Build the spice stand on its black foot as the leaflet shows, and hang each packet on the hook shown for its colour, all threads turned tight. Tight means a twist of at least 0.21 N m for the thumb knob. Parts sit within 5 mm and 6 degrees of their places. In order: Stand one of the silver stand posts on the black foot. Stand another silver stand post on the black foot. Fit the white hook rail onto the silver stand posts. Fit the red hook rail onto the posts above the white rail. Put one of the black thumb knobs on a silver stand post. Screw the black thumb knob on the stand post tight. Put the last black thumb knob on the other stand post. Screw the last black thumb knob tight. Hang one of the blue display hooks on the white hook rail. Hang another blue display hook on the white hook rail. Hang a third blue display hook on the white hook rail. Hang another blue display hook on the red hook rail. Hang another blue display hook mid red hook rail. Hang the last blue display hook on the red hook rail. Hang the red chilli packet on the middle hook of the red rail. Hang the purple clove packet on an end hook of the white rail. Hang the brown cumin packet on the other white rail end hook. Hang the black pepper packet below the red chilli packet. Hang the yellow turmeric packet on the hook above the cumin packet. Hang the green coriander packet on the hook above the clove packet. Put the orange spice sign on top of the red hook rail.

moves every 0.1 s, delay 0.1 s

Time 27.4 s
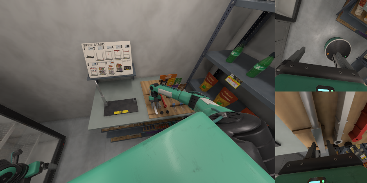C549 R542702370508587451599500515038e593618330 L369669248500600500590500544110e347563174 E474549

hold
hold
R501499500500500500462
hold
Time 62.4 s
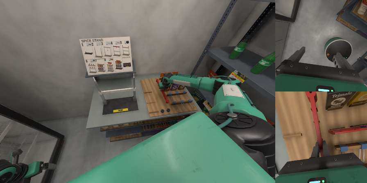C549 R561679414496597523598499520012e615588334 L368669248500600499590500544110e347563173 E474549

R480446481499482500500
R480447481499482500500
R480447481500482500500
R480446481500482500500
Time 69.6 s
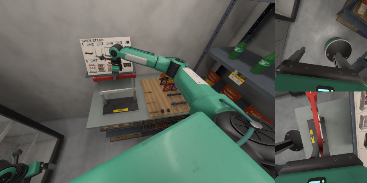C549 R454618389478597497485499599012e554577360 L369669248500600500590500544110e347563173 E474549

R501500500500500500518
hold
hold
hold
R502498499
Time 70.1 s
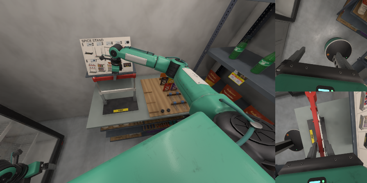C549 R453618389478597497485499599030e554577360 L369669248500600500590500544110e347563173 E474549

R504490499
R507481499500500500516
R515473495500501500500
R524470489500501499500
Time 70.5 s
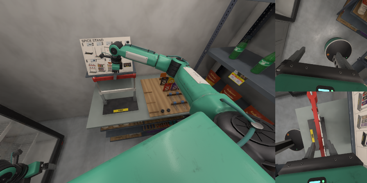C549 R456612388478598497485499599046e556574361 L369669248500600500590500544110e348563173 E474549

R535481480500502498500
R544495472499503498500e541498496
R548504468499504497500
R548505467499503497500
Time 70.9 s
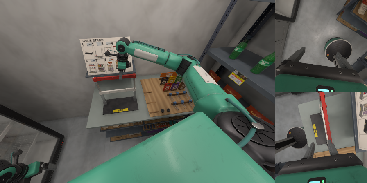C549 R472608379481598498489500599046e572572359 L369669248500600500590500544110e347563173 E474549

R547506466499503497500
R546507467500503497500
R547509469500504497500
R548512471499504497500
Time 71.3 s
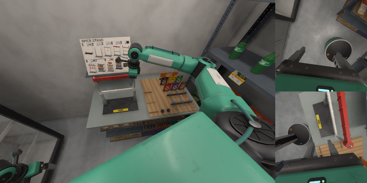C549 R491611366484599500494499600046e591574354 L369669248500600500590500544110e347563174 E474549

R549517474499504497500
R548522478499504497500
R546527482499504497500
R544531487499504497500
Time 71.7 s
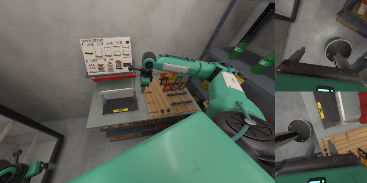C549 R508618357488599500499500600046e604574347 L369669248500600500590500544110e347563174 E474549

R542535492500504497500e534497475
R540538496500503497500
R538540500500503497500
R536542502500504497500
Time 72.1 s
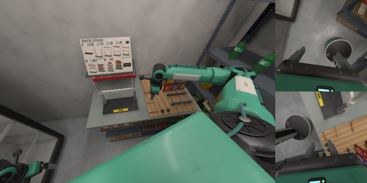C549 R526635355492600500505500600046e621573334 L368669249500600500590500544110e347563174 E474549

R535543504500504497500
R534542504500504498500
R534542504500503498500
R534542504500503497500
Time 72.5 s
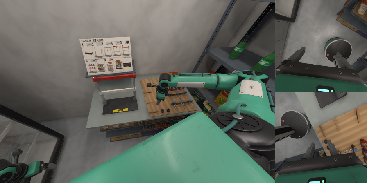C549 R541654357496600500510501599046e628574327 L368669249500600500590500544110e347563174 E474549

R534543504500504497500
R533542504500504498500
R528542504501503498500
R522540503501502498500
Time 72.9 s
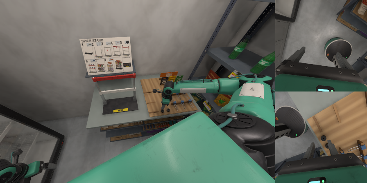C549 R554672359500600500515500599046e630576323 L368669249500600500590500544110e347563174 E474549

R512532501
R505522500e494506505
R501511499
hold
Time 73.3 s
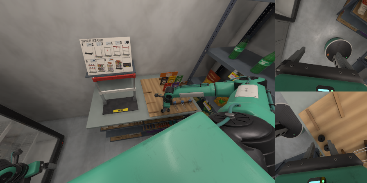C549 R557683360501600500516500599046e629578324 L368669249500600500590500544110e347563174 E474549

hold
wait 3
R500499500
R499499500
hold
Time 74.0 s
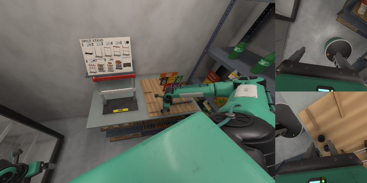C549 R557683360501600500516500599046e629578325 L368669249500600499590500544110e347563174 E474549

hold
hold
R501508499
R501517500
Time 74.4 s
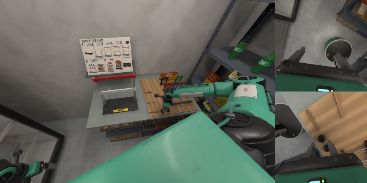C549 R557684360501600500516500599046e628579325 L368669249500600500590500544110e347563174 E474549

R501522500
R501521500500501501500
R501518499
R501513499
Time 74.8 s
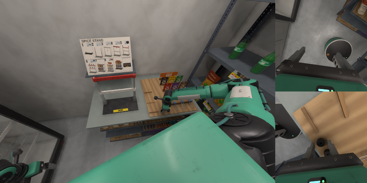C549 R557693360500600500517500599046e626583326 L368669249500600499590500544110e347563174 E474549

R500507499
hold
hold
R501499499501500500460
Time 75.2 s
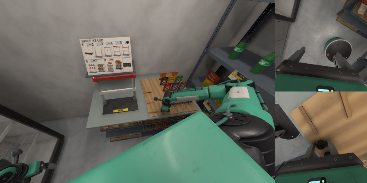C549 R557695360500600500517500599046e625585326 L368669249500600500590500544110e347563174 E474549

R501499499501500500460
R501499499500500500460
R500499500500500500490
R500499500500500500490
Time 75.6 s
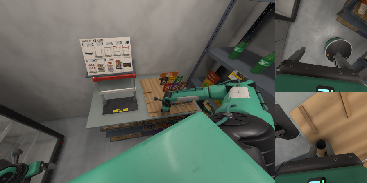C549 R557695360500600501517499599030e625585326 L368669249500600500590500544110e347563174 E474549

R500499499500500500490
hold
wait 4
R501490499
R500479499500499500500
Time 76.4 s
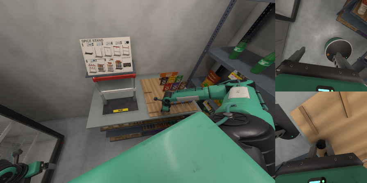C549 R557694360500600501517500599030e626584326 L368669249500600500590500544110e347563174 E474549

R494465498500497500500
R486456497500494500500
R476453495500489500500
R468454494500485500500
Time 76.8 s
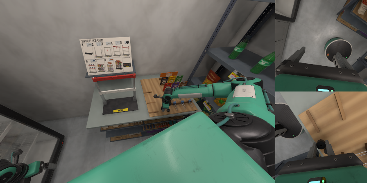C549 R553679360500600501511499599030e628578325 L368669249500600500590500544110e347563174 E474549

R464456493500484500500
R464456494500484500500
R464456493500483500500e483499518
R464456493500483500500e481498520
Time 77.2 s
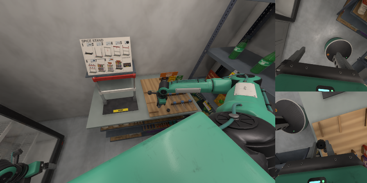C549 R540663357500600501490499600030e625578329 L368669249500600499590500544110e347563174 E474549

R464456494500484500500e476499522
R463457495499484500500
R461459497499483500500
R458461499500482500500
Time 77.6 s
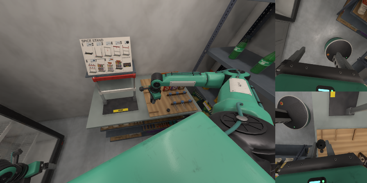C549 R523642355500600500464500593030e613577340 L368669249500600500590500544110e347563174 E474549

R456464502500482500500
R454467505500483500500
R453470508500483500500
R451473510500483500500
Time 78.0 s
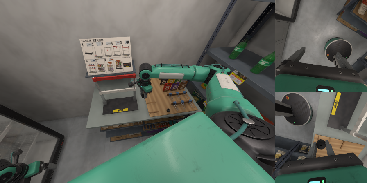C549 R504628356500600500442500581030e594577351 L369669248500600499590500544110e347563174 E474549

R450477513500483501500e449493521
R449481515500483501500e448491518
R449483517501483501500
R449484518501484501500
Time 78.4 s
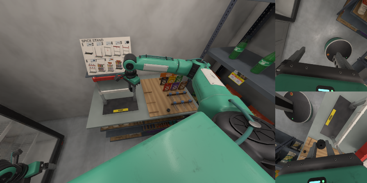C549 R482619362500600500423501564030e573574359 L369669248500600500590500544110e347563174 E474549

R449485518501484501500
R449485518500484500500
R449485519501484500500
R449485519501484501500
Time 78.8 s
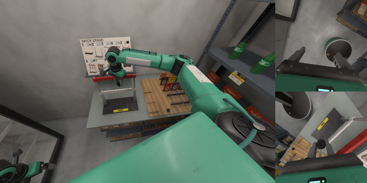C549 R463614368501600500412501547030e556571361 L369670248500600500590500544110e347563174 E474549

R449485519501484501500
R449485519500484501500
R449485519501483501500
R450485519501484501500e441481483
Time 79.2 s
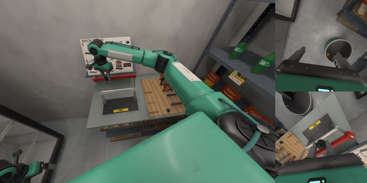C549 R439607377501600499403501522030e526564358 L369670248500600500590500544110e348563174 E474549

R454488517501486501500e443480480
R461492514501489501500
R473501508501493501500
R484506503
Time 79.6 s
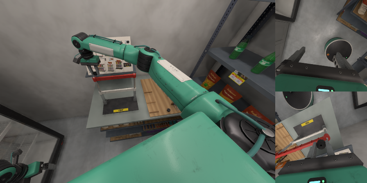C549 R420602383501600500400501503030e506557350 L369669248500600499590500544110e348563173 E474549

R495507501
hold
hold
R502500499
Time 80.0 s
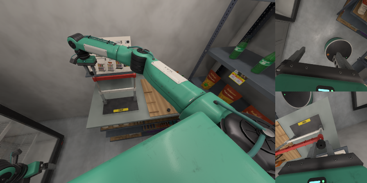C549 R417604384500600500400500502030e504558349 L369669248500600500590500544110e348563173 E474549

hold
hold
R503499498
hold
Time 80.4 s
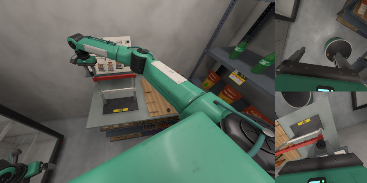C549 R417604384500600500400500502030e504558349 L369669248500600500590500544110e348563173 E474549

hold
hold
hold
hold
R502500499
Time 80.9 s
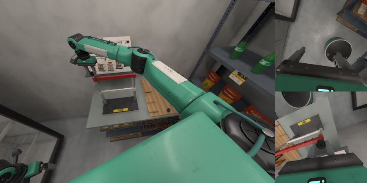C549 R417604384500600500400500502030e504558349 L369669248500600500590500544110e348563173 E474549

R503502498500499501500
R503503497
R503504497
R502504498
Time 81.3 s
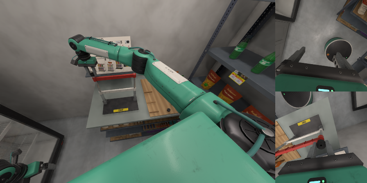C549 R417606383500600500400500501030e506559350 L369669248500600500590500544110e348563173 E474549

R502504498
R502503499
R502504499
R502504499
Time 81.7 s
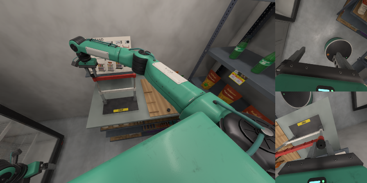C549 R418608383500600500400500501030e506561350 L369669248500600500590500544110e348563173 E474549

R502504499
R502502499
hold
hold
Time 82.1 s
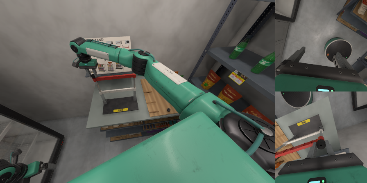C549 R417609383500600501400500501030e505561350 L369669248500600500590500544110e348563174 E474549

hold
R502502500500522500500
R502502499500544500500
R502502499500554500500e496502498
R502502499500555500500
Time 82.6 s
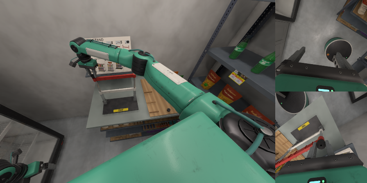C549 R417609383500600501408500540030e505562350 L369669248500600500590500544110e348563174 E474549

R502502500500556500500
R502502499500556500500
R502502500500556500500
R502502500500556500500e496501498
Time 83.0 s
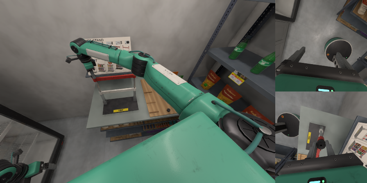C549 R417610383500600501463499593030e505564349 L369669248500600500590500544110e348563174 E474549

R502502500500556500500
R502502500500555500500
R502502500500556500500
R502502499500556500500
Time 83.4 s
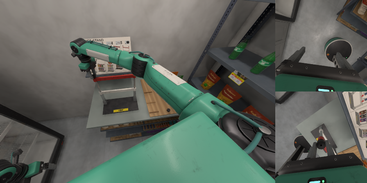C549 R417610383500600501540499592030e505565349 L369669248500600500590500544110e348563174 E474549

R502502499500556500500e496502498
R502502500500555500500
R502502500500556500500
R502502500500556500500
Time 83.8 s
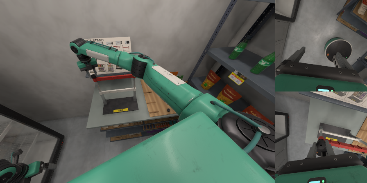C549 R417610383500600501589500545030e505565349 L369669248500600500590500544110e348563174 E474549

R502502500500556500500
R503502500500556500500e497503498
R503502499500556500500
R502502499500556500500
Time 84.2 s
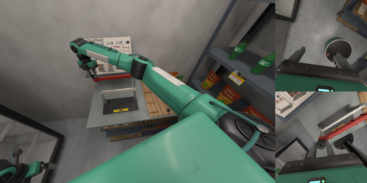C549 R417610383500600501591500459030e504567348 L369669248500600500590500544110e348563174 E474549

R502502499500555500500
R502502499500555501500e497503499
R502502500500556501500
R502502500500553500500
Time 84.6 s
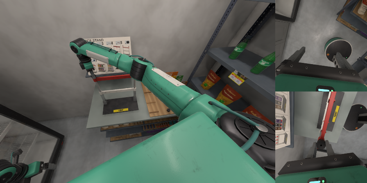C549 R417610383500600501535501406030e504569348 L369669249500600500590500544110e348563174 E474549

R502502500500534500500
hold
R502502499500503501500
hold
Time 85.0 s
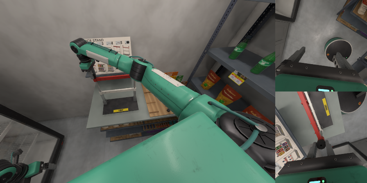C549 R417610383500600500496500400030e504570348 L369669248500600500590500544110e348563174 E474549

hold
R502499500
R502499499500500500500
hold
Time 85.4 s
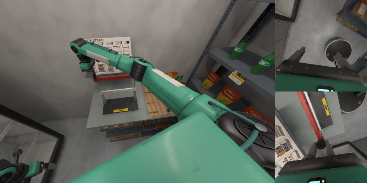C549 R417610383500600500496500400030e504570348 L369669248500600500590500544110e348563174 E474549

hold
hold
R502499499500500500510
R502499500500500500509
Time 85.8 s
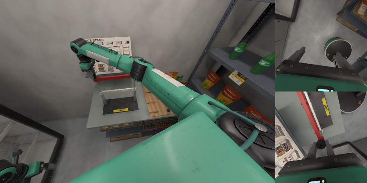C549 R418610383500600500496500400040e504570348 L369669248500600500590500544110e348563174 E474549

hold
R502500499500486500500
R502501499500464500500
R502501499500449501500
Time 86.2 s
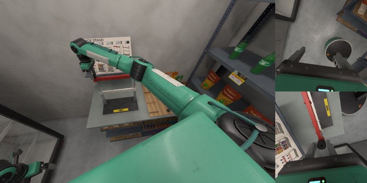C549 R418610383500600500509500400039e504570347 L369669248500600500590500544110e348563174 E474549

R502500499500445501500
R502500499500444500500e499493499
R502499499500444500500
R502499499500444500500
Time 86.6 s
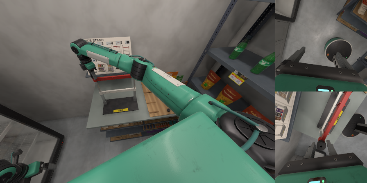C549 R418611383500600500583500445039e504568348 L369669248500600500590500544110e348563174 E474549

R502499499500443500500
R502499499501444500500e498495499
R502499499500444501500
R502499499500444500500
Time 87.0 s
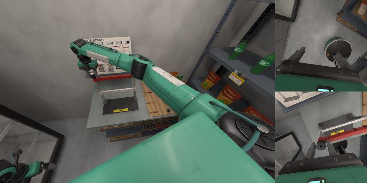C549 R417611383500600501598500522039e505567349 L369670248500600500590500544110e348563174 E474549

R502499500500444500500e497495498
R502499499500444500500
R502499499500444500500
R502499499500444500500
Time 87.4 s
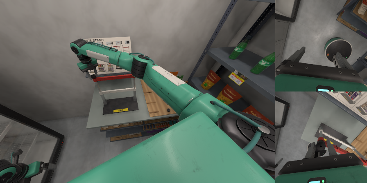C549 R418611383500600500560500580039e505566349 L369669248500600500590500544110e348563174 E474549

R502498499500443501500e498493500
R502499499500443501500
R503499500501444500500
R502499499501444500500
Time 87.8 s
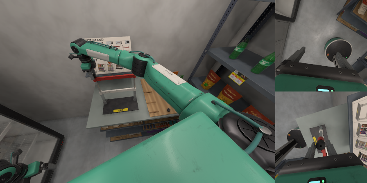C549 R418610383500600501473499596039e505563349 L369669248500600500590500544110e348563173 E474549

R501499499500444500500
R502499499500444500500e497497498
R502499499500444500500
R502498499500444501500
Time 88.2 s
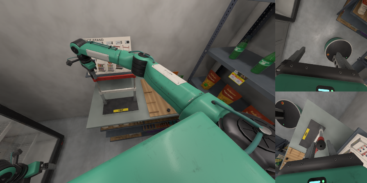C549 R418611383500600501417500556039e505563349 L369669248500600500590500544110e348563173 E474549

R502499499500444501500e497497499
R502499499500444500500
R502499499500444500500
R502499499500444500500
